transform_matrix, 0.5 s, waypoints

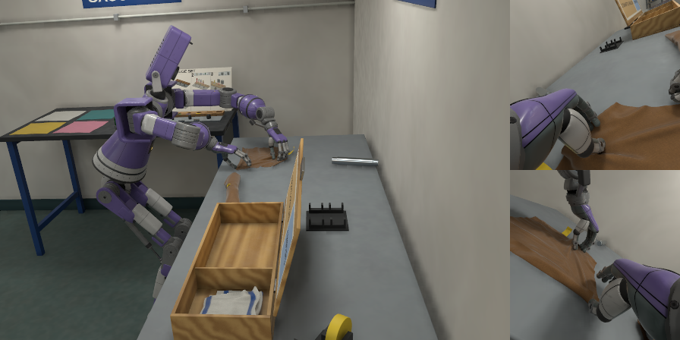R 450 -95 872, 27 0 -96, 96 0 27, 55, tips 17 44 120, 22 113 121, 4 115 124, -13 114 119. L 629 0 876, -6 -18 -98, -72 69 -8, 22, tips 16 -29 124, 21 -66 125, 4 -66 125, -13 -67 121. Base. Camera 795 -2041 1628, -12 92 -37, 99 11 -6
right matrix: -0.003 0.963 0.270 0.450 1.000 0.002 0.004 -0.095 0.004 0.270 -0.963 0.872; gripper: 0.055; thumb: 0.017 0.044 0.120; index: 0.022 0.113 0.121; middle: 0.004 0.115 0.124; ring: -0.013 0.114 0.119
left matrix: -0.692 -0.719 -0.061 0.629 -0.701 0.690 -0.182 0.000 0.173 -0.083 -0.981 0.876; gripper: 0.022; thumb: 0.016 -0.029 0.124; index: 0.021 -0.066 0.125; middle: 0.004 -0.066 0.125; ring: -0.013 -0.067 0.121
base: 0.000 0.000 0.000

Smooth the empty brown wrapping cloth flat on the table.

right matrix: -0.003 0.974 0.228 0.449 1.000 0.002 0.002 -0.093 0.001 0.228 -0.974 0.881; gripper: 0.057; thumb: 0.016 0.041 0.121; ring: -0.014 0.114 0.120
left matrix: -0.692 -0.719 -0.062 0.628 -0.701 0.690 -0.181 0.000 0.173 -0.082 -0.982 0.874; gripper: 0.028; thumb: 0.015 -0.024 0.125; middle: 0.004 -0.067 0.125
